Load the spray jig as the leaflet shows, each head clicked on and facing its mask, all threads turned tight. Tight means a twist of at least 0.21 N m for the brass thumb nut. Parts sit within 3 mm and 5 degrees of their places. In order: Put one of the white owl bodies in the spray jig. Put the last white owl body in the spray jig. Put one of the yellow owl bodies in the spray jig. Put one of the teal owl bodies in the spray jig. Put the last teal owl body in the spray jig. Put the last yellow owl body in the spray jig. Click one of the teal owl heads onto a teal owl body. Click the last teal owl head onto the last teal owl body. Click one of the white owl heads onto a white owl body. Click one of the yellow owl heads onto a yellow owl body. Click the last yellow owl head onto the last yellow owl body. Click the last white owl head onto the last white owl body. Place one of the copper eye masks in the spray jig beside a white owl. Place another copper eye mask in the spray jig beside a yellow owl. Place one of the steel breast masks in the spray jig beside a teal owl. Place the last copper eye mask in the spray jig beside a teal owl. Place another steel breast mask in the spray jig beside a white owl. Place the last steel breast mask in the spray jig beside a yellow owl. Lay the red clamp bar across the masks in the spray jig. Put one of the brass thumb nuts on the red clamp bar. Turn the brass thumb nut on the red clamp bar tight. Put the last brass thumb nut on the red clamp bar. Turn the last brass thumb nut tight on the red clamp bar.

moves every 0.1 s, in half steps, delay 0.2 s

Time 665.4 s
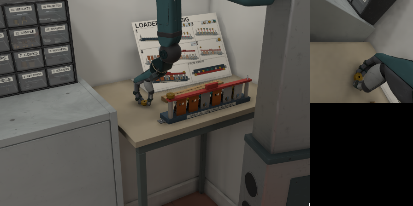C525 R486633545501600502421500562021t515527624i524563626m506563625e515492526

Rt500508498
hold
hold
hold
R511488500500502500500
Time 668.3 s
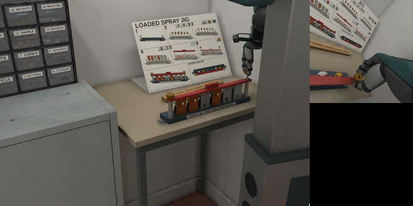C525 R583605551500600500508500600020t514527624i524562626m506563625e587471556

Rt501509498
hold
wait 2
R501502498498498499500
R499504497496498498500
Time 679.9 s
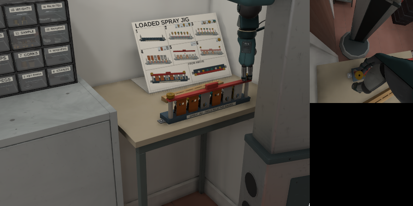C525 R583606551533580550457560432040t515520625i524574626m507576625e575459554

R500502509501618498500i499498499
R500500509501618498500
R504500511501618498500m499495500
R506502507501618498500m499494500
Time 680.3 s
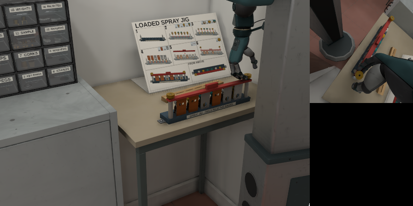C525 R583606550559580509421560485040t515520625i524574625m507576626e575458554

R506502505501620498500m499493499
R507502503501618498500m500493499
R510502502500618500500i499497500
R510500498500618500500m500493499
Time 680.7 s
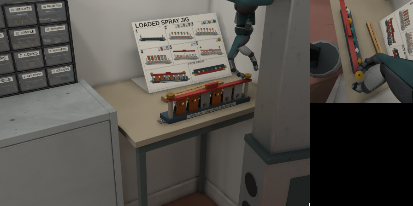C525 R583606550548579463437561548040t515520625i524574625m506575626e580459554

R509500495500618500500m500494498
R508500492500618500500i500496500m500494498
R506502492500620500500
R506500492500618500500
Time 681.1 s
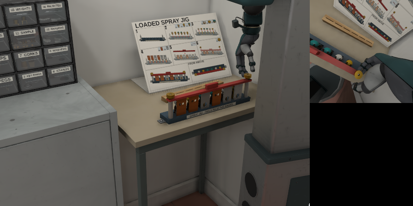C525 R583606550505580440493560580039t515520625i524575625m506574626e587458554

R505500489500618500500
R503500488500618500500i499497500
R500500489499618502500
R499500488499618502500
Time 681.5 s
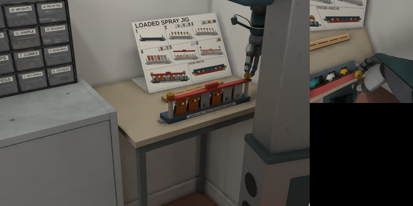C525 R583606550459580457554560559038t515520625i524574625m506574625e591458553

R498500490499618502500
R496500489499618502500
R493500490499618502500i499497499
R492500492499616502500
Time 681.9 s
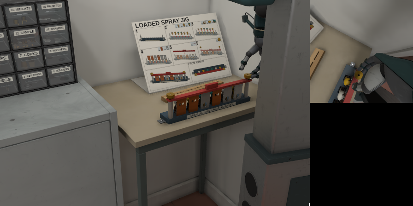C525 R582606551440580502580560500038t515520625i524573626m506574625e591459553

R492502494499616502500
R492500499499618502500
R492500499499612502500m500494499
R495500491500586500500
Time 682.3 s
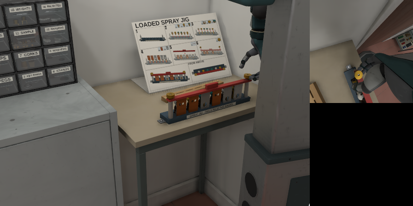C525 R583606551459579545554561442038t515520625i524574625m506574625e585460554

R499500482500554500500
R502500486500526500500
Ri500501500m500499499
Ri501502501m500504501
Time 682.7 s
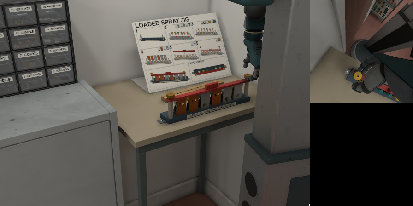C525 R583606549488579560516561422035t515520625i523571625m506569625e581460554

Ri501503501m500505501
R500500500500492500500
R505500502500454500500
R513500506500412500500m500501500
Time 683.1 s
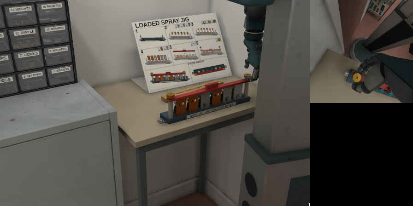C525 R583606549488579560516561422037t515520625i524573626m506572625e582460554

R516500509500390500500
R513500510500386500500
R510500513501384498500
R504500515501384498500
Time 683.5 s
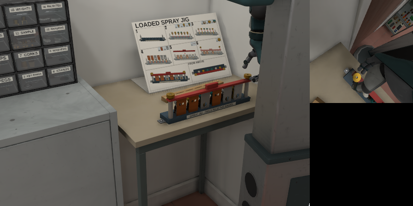C525 R584606549456580542558560446038t515520625i524574626m506573625e590460554

R502500516500384500500
R499500517498384499500
R497498516498384499500
R494498515500384500500
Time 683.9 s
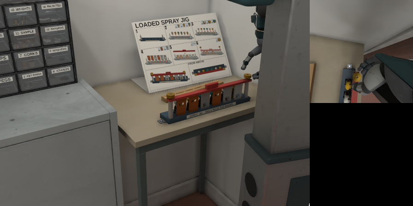C525 R585606551440580496580560506038t515520625i524574626m507574625e594459553

R490500513500386500500
R488500512500386500500
R485500509500386500500
R485500504500384500500
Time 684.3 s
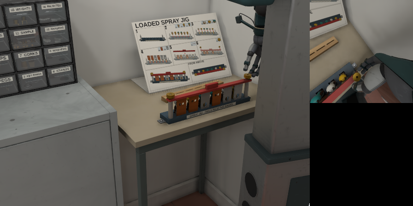C525 R584606552463580453549560563038t515520625i524574626m507574625e591459553

R484500502498384499500
R484500497498386499500
R485500495500386500500
R486500492500384500500
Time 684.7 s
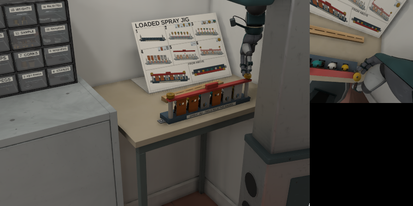C525 R582606552510580440487561579038t515520625i524574626m507574625e583459554

R488498488500384500500
R490500487500386500500
R494500484500386500500
R497500483498384499500
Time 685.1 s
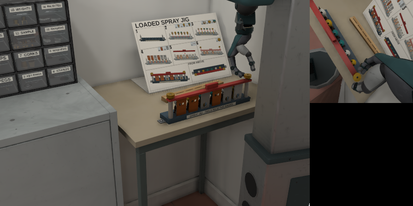C525 R581606552550580467433560543038t515520625i524574626m507574625e576459554

R501500483500384500500
R505500485500386500500
R507500484500386500500
R508500486500384500500
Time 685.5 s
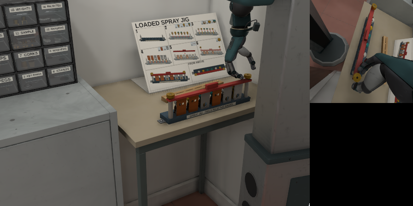C525 R581606550560580509421560488038t515520625i524574626m507574625e572459554

R511500490500384500500
R514500493500390500500
R513500506500418500500
R510500517500448500500
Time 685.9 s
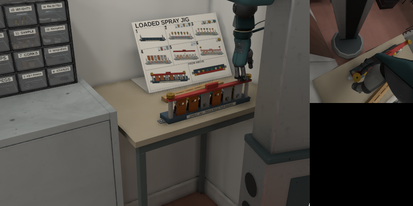C525 R582606549529580553462560430038t515520625i524574626m507574625e575459554

R506498516500476500500
hold
Ri500498499
hold
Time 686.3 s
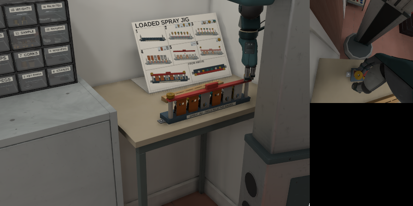C525 R583606551510580559487560421040t515520625i524575626m506575625e578459554

R500502504502508501500i499497499m500498500
R498500505502548501500
R498500505500590500500i499497500
R497500507500612500500i500497500
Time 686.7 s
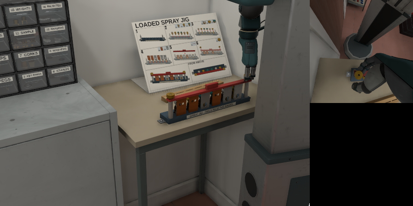C525 R583606551513580559483560422039t515520625i524575625m506575625e577459554

R496500509500618500500m500497500
R497500512500618500500i500498500
R500502511500618500500m500495500
R501502512500618500500m500495499
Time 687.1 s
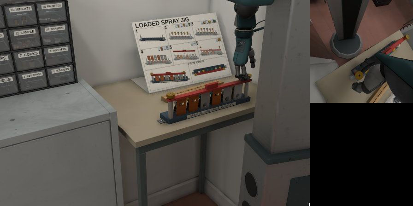C525 R584606550550580532433560456039t515520625i524573625m507576626e574458554

R504502511501618498500m500494499
R506502507501618498500m499494499
R508502506501618498500
R509502504500618500500m499493499
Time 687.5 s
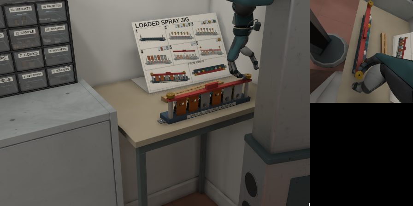C525 R583606550559580485423561518039t515520625i524574625m507576626e577459554

R510502502500618500500
R510500498500618500500
R509500495500618500500m500493499
R508500492500618500500
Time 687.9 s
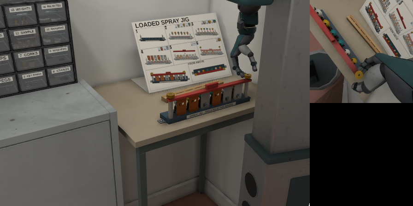C525 R583606550529579447462561570039t515520625i524574625m506574626e583459554

R506502492500618500500m500494498
R506502492500618500500
R505500489500618500500i498497500m500494498
R503500488500618500500
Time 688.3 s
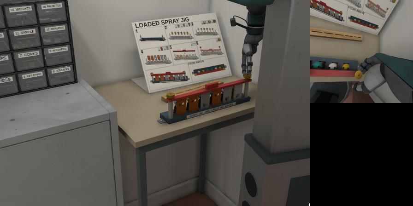C525 R583606550481580443526560576038t515520625i524574625m506573625e589459553

R500500489500618500500i499497499
R499500488499618502500i499497499
R497500488499618502500
R496500489499618502500
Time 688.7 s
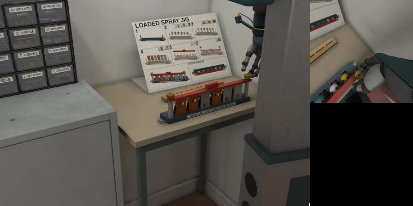C525 R582606551445580477573560533038t515520625i523573625m506574625e592459553

R495500491499618502500
R494500493499618502500
R492500494499618502500
R490500498499618502500i500497500
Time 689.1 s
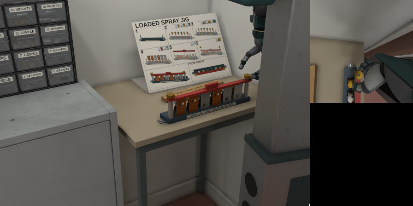C525 R583606551445580525573561468038t515520625i523574625m506574625e589459554

R492500499499612502500
R496500489500586500500
R499500482500554500500
R500500485500526500500
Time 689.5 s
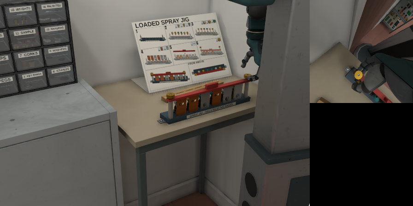C525 R583606551479579557528561426038t515520625i524573625m506573625e582460554

Ri500501500m500501500
Ri500502500m500504501
Rm500505501
R502500501498494499500
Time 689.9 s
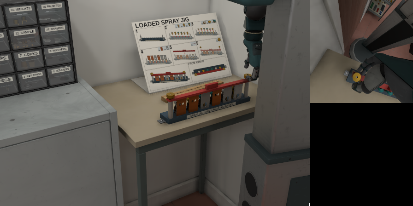C525 R583606549488579560515561422035t515520625i523572625m506569624e581460554

R508500501500454500500
R513500506500412500500
R514500508500390500500
R512498512500384500500
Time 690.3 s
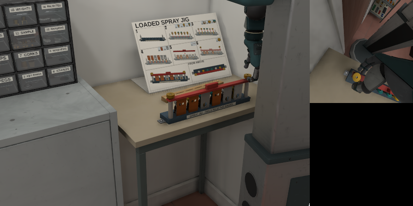C525 R583606549476579556532561427038t515520625i523573625m506573625e586460554

R510500513501384498500
R506500516501384498500
R503500517500384500500
R499500517498386499500
